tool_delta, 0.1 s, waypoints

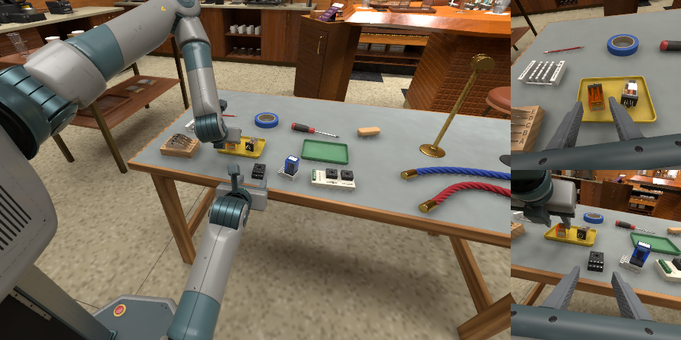R -11 513 562, 19 42 89, 98 0 -21, 62. L -103 500 775, 9 64 76, 99 0 -12, 51. Camera 563, 0 64 77, 100 1 0

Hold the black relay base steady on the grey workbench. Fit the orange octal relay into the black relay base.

R500501500500500500500 L501500500
